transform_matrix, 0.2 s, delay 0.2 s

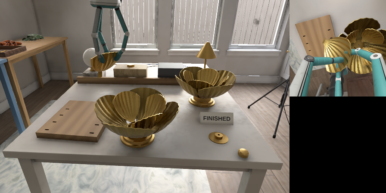R 453 -229 268, 1 7 -100, -78 -62 -5, 31, tips 0 11 190, 23 16 200, -22 15 201. Base. Camera -160 -340 418, 90 -1 -43, -2 -100 -1
matrix: 0.621 -0.784 0.010 0.453 -0.782 -0.619 0.069 -0.229 -0.048 -0.050 -0.998 0.268; gripper: 0.031; thumb: 0.000 0.011 0.190; index: 0.023 0.016 0.200; middle: -0.022 0.015 0.201
base: 0.000 0.000 0.000

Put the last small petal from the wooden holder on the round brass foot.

matrix: -0.287 -0.957 -0.038 0.399 -0.954 0.282 0.100 -0.244 -0.085 0.065 -0.994 0.257; gripper: 0.028; thumb: 0.000 0.029 0.179; index: 0.016 -0.003 0.195; middle: -0.015 -0.004 0.196
